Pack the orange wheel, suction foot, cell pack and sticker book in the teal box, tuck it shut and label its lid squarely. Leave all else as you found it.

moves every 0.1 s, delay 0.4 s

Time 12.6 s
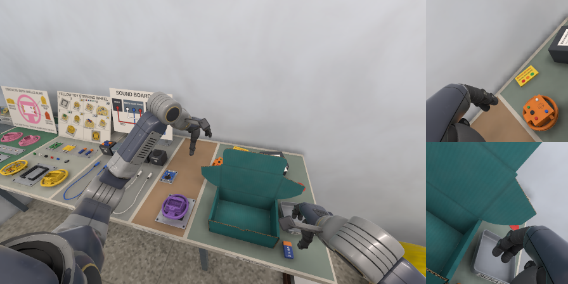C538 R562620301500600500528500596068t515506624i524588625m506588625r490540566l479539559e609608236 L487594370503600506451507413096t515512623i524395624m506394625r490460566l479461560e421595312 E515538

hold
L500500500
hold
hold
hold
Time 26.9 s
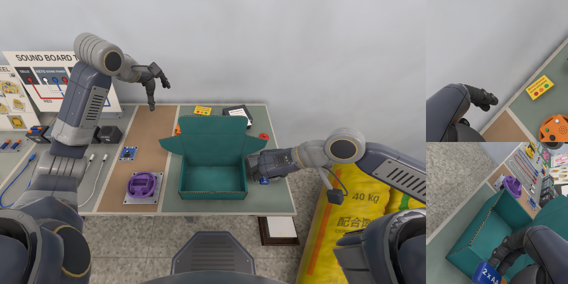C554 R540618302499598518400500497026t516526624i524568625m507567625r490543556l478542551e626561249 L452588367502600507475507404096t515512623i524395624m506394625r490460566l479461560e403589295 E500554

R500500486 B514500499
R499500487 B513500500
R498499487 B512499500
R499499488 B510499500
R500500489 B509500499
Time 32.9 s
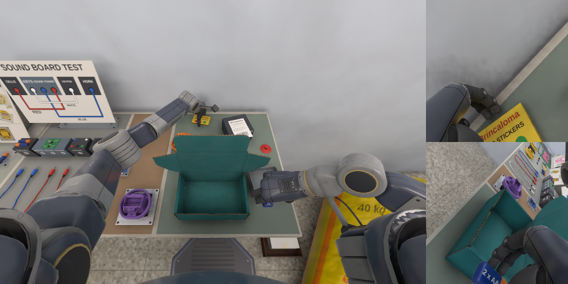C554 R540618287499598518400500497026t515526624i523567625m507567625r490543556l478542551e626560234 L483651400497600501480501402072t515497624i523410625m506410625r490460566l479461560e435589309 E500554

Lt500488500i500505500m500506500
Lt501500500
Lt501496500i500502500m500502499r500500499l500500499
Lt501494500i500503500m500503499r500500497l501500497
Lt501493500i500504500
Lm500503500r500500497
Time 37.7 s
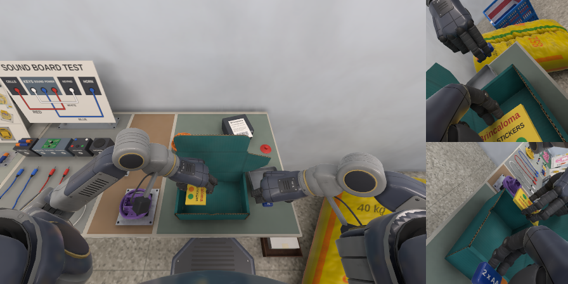C554 R540618287499598518400500496026t515526625i523567625m507567625r490543556l478542551e626560235 L487622294501600503400501500056t514491625i524420626m506420625r490458558l479459552e397605270 E500554

hold
L501513500
L502527500
L501532499
L500532499t501493500
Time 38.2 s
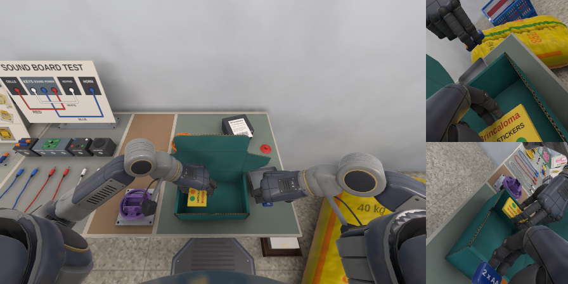C554 R540618287499598518400500497026t515526625i523567625m507567625r490543556l478542551e626560235 L487627294501600504400501500056t514491625i524420626m506420625r490458558l479459552e397607266 E500554

L499530499
L499526499
L500520499
L500514499
L499507499
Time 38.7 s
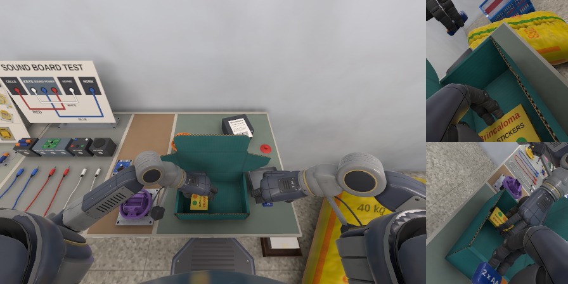C554 R540618287499598518400500496026t515526625i523567625m507567625r490543556l478542551e626560235 L488645295501600503400501500056t514491625i524420626m506420625r490458558l479459552e397610257 E500554

hold
hold
Lt501497500i500502500m500502500
Lt500501500i500501500m500501500
Rt501509497i500497499m500497499 L500499499t500502500i500498500m500498500
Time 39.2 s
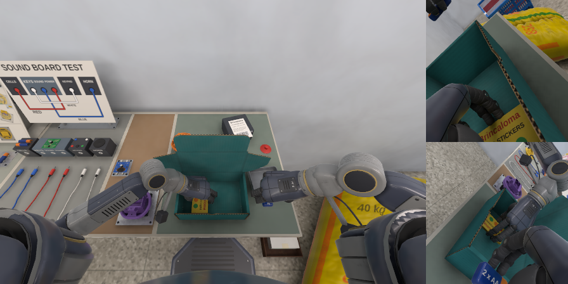C554 R540618287499598518400500497026t515526625i523567625m507567625r490543556l478542551e626560235 L488650295501600504400501500057t514491625i524420626m506419626r490458558l479459552e397610255 E500554

Lt500503500i500497500m500497500
Lt500503500i500495500m500495500
Lt500504500i500493500m500493500r500500502l500501502
Lt500501500r500501505l500500503
Rt500507499m499495499 Ll500501503
Lt501499500r500501504l500500503
Lr500501503
L500492499l500500502
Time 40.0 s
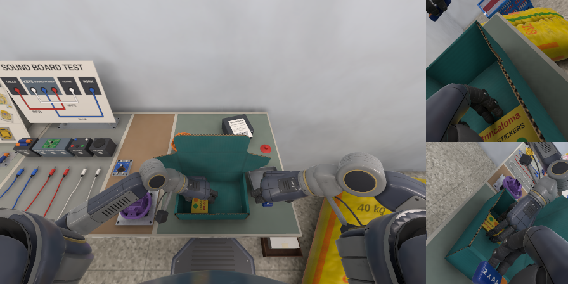C554 R540618287499598518400500497026t515527624i523568625m507567625r490543556l478542551e626560235 L488650295501600504400501500068t514496625i524413626m506413626r490458559l479459553e397610255 E500554

L500480499
L499469500r500500501l500500501
L499460500l500501501
L500456499
L500455499l501501501
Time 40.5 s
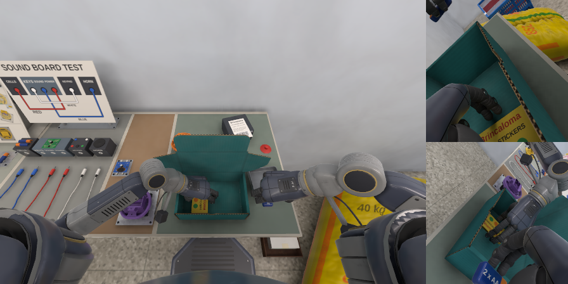C554 R540618287499598518400500497026t515526624i523568625m506567625r490543556l478542551e626560235 L488646295501600504400501500069t515495625i524411626m506411626r491460565l478460558e397610256 E500554

L500465499
L500484498
hold
hold
hold
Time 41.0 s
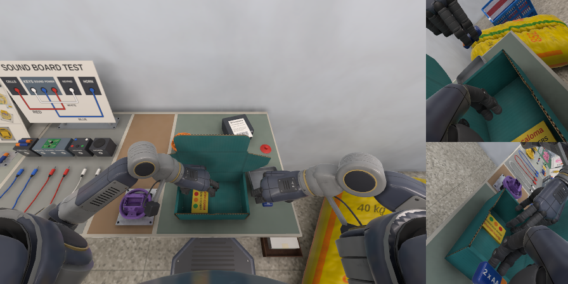C554 R540618287499598518400500497026t515526624i523568625m506567625r490543556l478542551e626560235 L488624295501600504400501500069t515495625i524411626m506411626r491460566l479461559e398607268 E500554

hold
L500500500
hold
hold
hold
R499487499 L478498498501502499500t500509500i500491500m500491500
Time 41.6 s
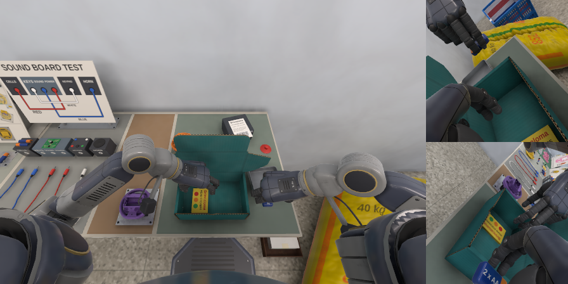C554 R540618287499598518400500496026t515526624i523568625m506567625r490543556l478542551e626560235 L488623295501600504400501500069t515495625i524411626m506411626r491460566l479461559e398606269 E500554

R497474500 L456495498501504499500t500514500i500486500m500485500
R487471504501498500500t500509498 L443493498502505499500
R475475511501497500500t500510498i500496499e501483551 L437493500503506499500t500506499i500494499
R464487517501497500500t500511497m500495498e496480573 L435493504502507499500
R457501517501497500500t500510498 L436493509502507499500
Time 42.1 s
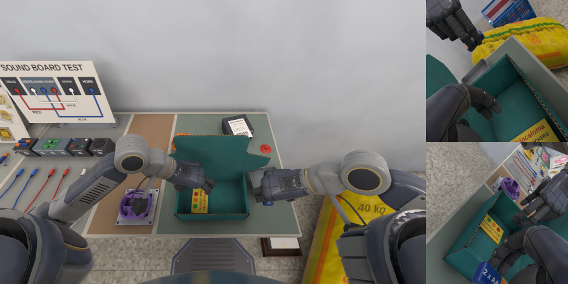C554 R538611287499598518400500496026t515526624i523568625m506567625r490543556l478542551e626558235 L476622294502600505400502504091t515506625i524400626m506400626r491460566l479461559e393605260 E500554

R454512512502497500500t500511498i499495499m500494498 L438492517502507499500
R454517507 L442492524502507499500
R455521504502501501500 L452492536501506500500e486479524
R456523504503504501500t501511497 L466491548500505500500e486475542
R459524506503505501500 L488492557500503501500e493477556
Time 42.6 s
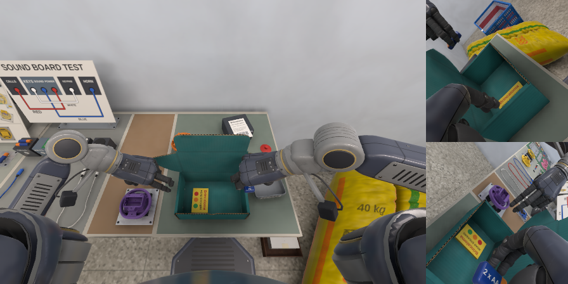C554 R520609295499598520400501491026t515526624i524567625m506567625r490543556l478542551e621550273 L445618299506599509401504515096t515509624i524400626m506396626r491460566l479461559e385598239 E500554

R461524507502505501500 L508493560500501502500e501479562
R467522506502504501500 L525496558499500503500e509481563
R474517504502503500500 L537499553499499503500e517485560
R486510502501502500500 L544504547499498503500e524490555
L547510543498498503500e529492551
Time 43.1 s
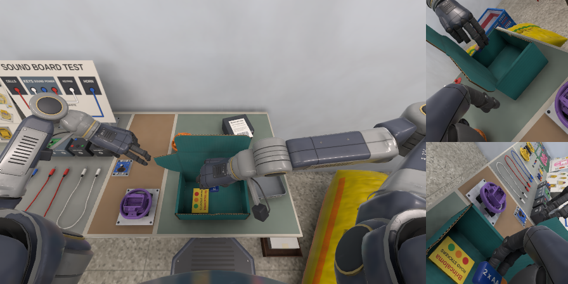C554 R496621298499597523400500496026t515527624i523567625m506567625r490543556l478542551e598560303 L432614325507599509403505522096t515509624i524400626m506396626r491460566l479461559e382586261 E500554

Rt500509498i500496499m500495498 L547516539499498502500e532495545
Rt500507498i500497499 L544522534499498502500e534499537
L531527523e527504524
L517529512501499501500
Rt500508499m500496499 L507519504501499500500
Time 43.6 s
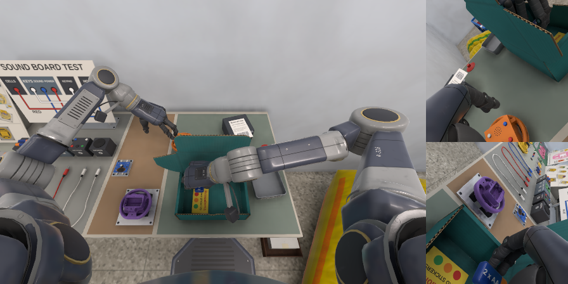C554 R488626300500597524400500499026t515526624i523567625m506567625r490543556l478542551e589567307 L456620353502600504402501520096t515509624i524400626m506396626r491460566l479461559e394581290 E500554

hold
hold
hold
L501500499
hold
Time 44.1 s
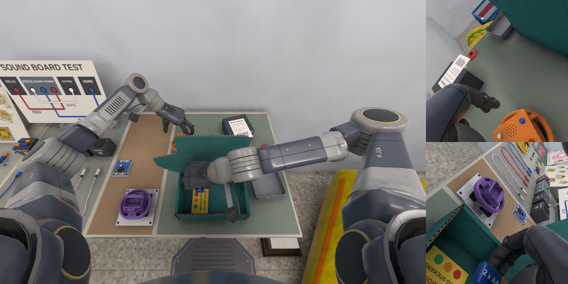C554 R488626300500597524400500499026t515526625i524567625m507567625r490543556l478542551e590567307 L462630358501600503402500518096t515509624i524400626m506396626r491460566l479461559e403583297 E500554

hold
L502499498
hold
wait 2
R500513499 L501511500
R500526499t501509498 L501522500500501500500
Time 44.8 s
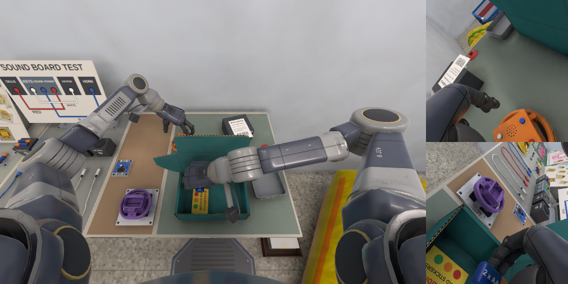C554 R488626300500597524400500499026t515526625i524567625m507567625r490543556l478542551e590567307 L463630358501600504402500518096t515509624i524400626m506396626r491460566l479461559e403584297 E500554

R501530499 L501524500
R501529499t501510498m500495498 L501521500
R501527498t501508498 L501517499
R501524499 L500512498
R500518499 L500505499
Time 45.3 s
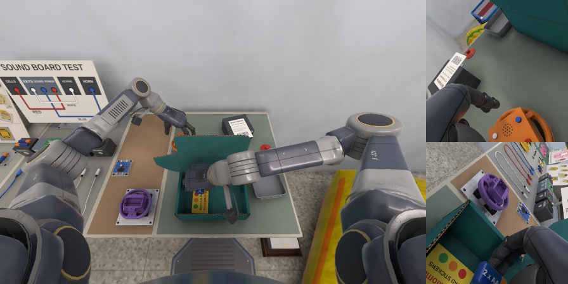C554 R488635300500597524400500499026t515526625i524567625m507567625r490543556l478542551e590574305 L463637358501600503402500519096t515509624i524400626m506396626r491460566l479461559e405587296 E500554

R500512499 L500501499
R500506499 Li500496499
hold
Li500495499m500501500
hold
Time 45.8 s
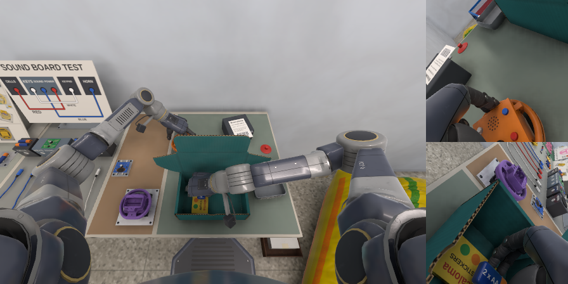C554 R488647300500597524400500499026t516526624i524568625m507567625r490543556l478542551e590582302 L463643358501600503402500519096t515509624i524400626m506396626r491460566l479461559e406589296 E500554

Rt500506499i500498500m500497499 Lt500495501i500502500m501500500
Rt500502500i500499500m500499500 Lt500487501i500511500
Rt500499500i500501500m500501500 Lt500488500m500499500
Rt500498500i500502500m500502500 Lt500491499
Rt500497500i500504500m500503500 Lt500503500i500496500m500501500
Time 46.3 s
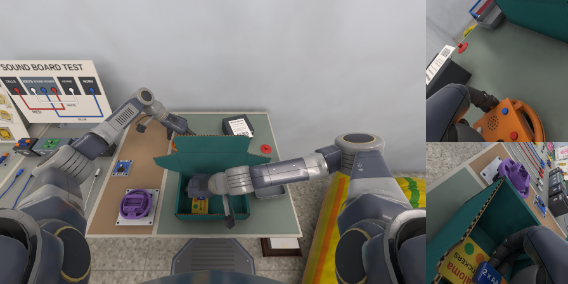C554 R488647300500597524400500499026t516526624i524568625m507567625r490543556l478542551e590583302 L463643358501600503402500519096t515508624i524398625m506396625r491460566l479461559e406590296 E500554

Rt500496500i500505500m500504500 Lt500495501i500500501m500505500r499500499l500500499
Rt500495500m500505500r500499502l501498502 Lt501486502i499506502m500510501r500500497l500500498
Rm500504500r500498506l501497503 Lt501481501i500509501m500510501l500500497
Ri500501500r500499504l501498506 Lt501485501i500507501r500500497
Ri500501500r500499503l500499505 Lt501485500i499511501m500506500r500500497l501499498
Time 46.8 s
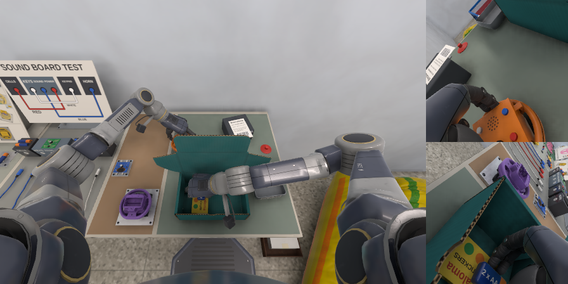C554 R488647300500597524400500499034t515523625i524572625m507570625r490543556l478542551e590583302 L463643358501600503402500519085t515500625i524403626m507397625r490460566l479461559e406590296 E500554

R501498499r500500502 Lt501483499i499512501l501499498
R501488499m499501500l500500503 Lt501482499i499513501m500506500r500500497l500499498
R500477499r500500502 Lt501481499m500506500r500500497l500500498
R500467499r500500502 Li499513501m500507500l500500498
R500461499e499472510 Lt501480499r500499497l500499498
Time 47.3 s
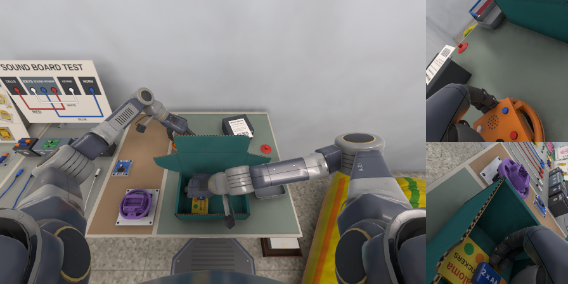C554 R488647300500597524400500499040t515519625i524574625m507574625r490541561l479539557e590583302 L463643358501600503402500519076t515495626i524404626m507403626r490460562l479460556e406589296 E500554

R500459499500501500500r500500502e499469510
R500461499
R500476499500500500500 Lr499499499l500499499
Rr500499501
hold
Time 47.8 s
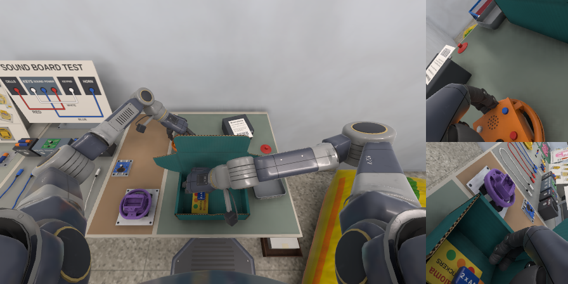C554 R488629300500597524400500500041t515519625i524574625m506575625r490541564l479539559e590571306 L463643358501600503402500519076t515495625i524405626m507404626r491459557l479459552e406590296 E500554

Lr500498499
hold
hold
L500499499
hold
hold
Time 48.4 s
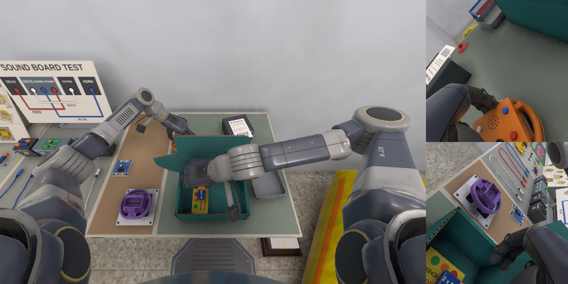C554 R488623300500597524400500500041t515519625i524574625m506575625r490540566l479539559e590566307 L463643358501600503402500519076t515495625i524405626m507404626r490457556l478458551e406590296 E500554

R520497495499499500500t500506500i500496500m500495500 L500485499e496491503
R540494492497498500500 L501470498e493485504
R553493490496498501500i500496500m500495500 L504458494500499500500e492484503
R559493489494497501500t500504499i500499500m500498499 L507451490500498500500e491483502
R561493491493497500500t500510498i499496500m500496499r500501498l500500498e549462431 L509448487500497500500e491481502
R560493494493498500500t500499500i500499500m500499500r499500500l501500500e540480423 L509448486500497500500e493481503
R559493496493498500500m500500501l500500501 L509449485500497500500e494481503
R559493499493499500500r500500501l500500501 L511450483499497500500e495479504
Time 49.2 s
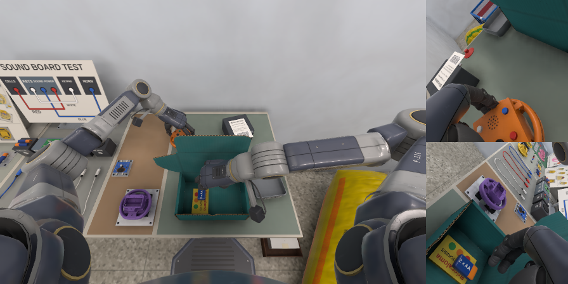C554 R506621296498598519400499497031t515524625i524570625m506570625r490540566l479539559e612554288 L464629357501600503402500518076t515495625i524405626m507404626r490457556l478458551e401582296 E500554

R559492504494500500500 L512451482499497500500e496478504
R559492510495501500500 L512451481500497500500e497478504
R555493521495504500500 L512452479500496500500e498477504
R548494532496506499500 L512453478500496500500e498475503
R536497544497508499500 L513454476500496500500
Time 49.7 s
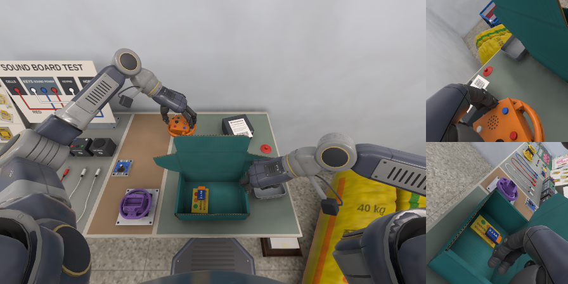C554 R539617295497600507400498495030t515524624i524569625m506569625r490540566l479539560e627551247 L469601349500600503401500512076t515495625i524405626m507404626r490457556l478458551e397571298 E500554

R522500554499509499500e499502537 L514457473499496499500
R509504558500510498500e497502544 L516460468499496499500
R500507559501512498500e494504546 L517464464500496500500
R493512558501512498500e491508547 L517471459500496500500
R490518555501511498500e487510546 L518479454500496499500
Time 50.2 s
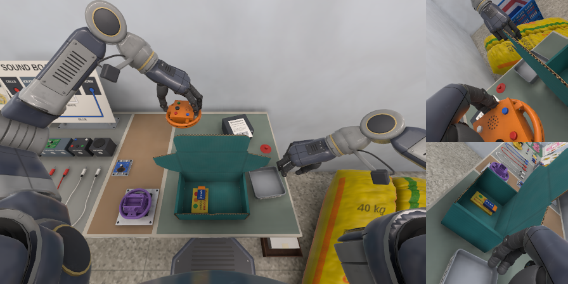C554 R565614315497600501400497508030t515524624i524569625m506569626r490540566l479539560e627552248 L477572335500600504400500504076t515495625i524405626m507404626r490457556l478458551e396558299 E500554

R488525550502510498500e485514542 L518491451500496500500
R489529543502509499500e484514537 L518501451499496500500
R492532528502506499500 L517514453499497499500
R496531512502503499500 L516525457500497499500e499499499
R498520502 L515535465500496499500e501501500
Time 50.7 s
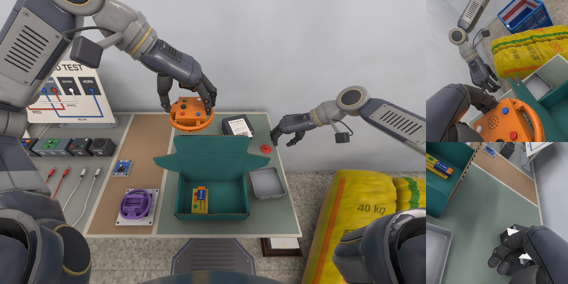C554 R563623346500600502404500528030t515524624i524569625m506569626r490540566l479539560e621557272 L488559312499600504400499496076t515495625i524405626m507404626r490457556l478458551e396546299 E500554

R499506499501501500500 L514542475499496500500e501505503
L513548485499497500500e504511506
L512551494500497499500e504515506
R499500500 L512551501500497499500e505517507
L511551505
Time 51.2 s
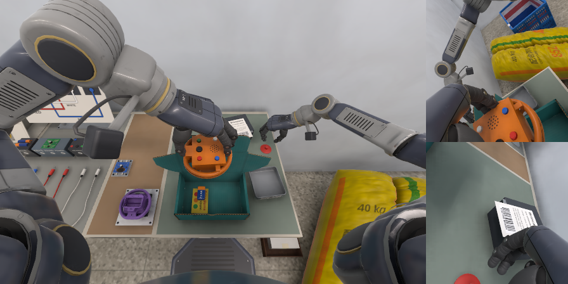C554 R561635354501600503406500534030t515524624i524569625m506569626r490540566l479539560e617563279 L496572293499600504401500490076t515495625i524405626m507404626r490457556l478458551e397544299 E500554

L510550508501498500500
L510548509501498499500
L508543510
L506535509501499500500e506521502
L503520505t503481499m499507500e504508502
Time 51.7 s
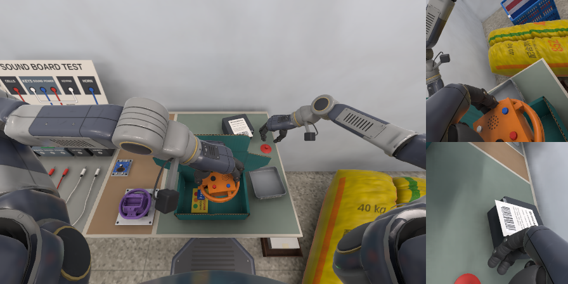C554 R561635354501600503406500534030t515524624i524569625m506569626r490540566l479539560e618563279 L503600292499600503401499485076t515495625i524405626m507404626r490457556l478458551e401554303 E500554

hold
L499500500
hold
Lt500480499
hold
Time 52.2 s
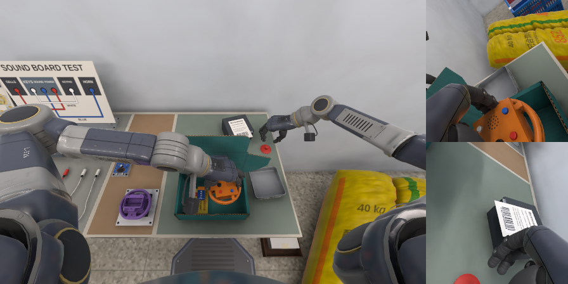C554 R561635354501600503406500534030t515524624i524569625m506569626r490540566l479539560e617563279 L506618296499600503401500483076t516496625i523405626m506404626r490457556l478458551e404563305 E500554

hold
hold
hold
R500511499500501500500 L498514499
R501522499500502500500 L498528499
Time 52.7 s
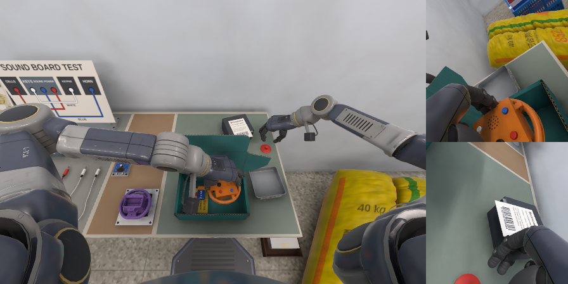C554 R561635354501600503406500534030t515524624i524569625m506569626r490540566l479539560e618563279 L506618296499600504401500483076t515495625i523405626m506404626r490457556l478458551e404563304 E500554

R501524499 L498533499
R500522499500501500500e496511503 L499532499
R499517499 L499530499
R499512498 L499527499
R500506499 L499521499
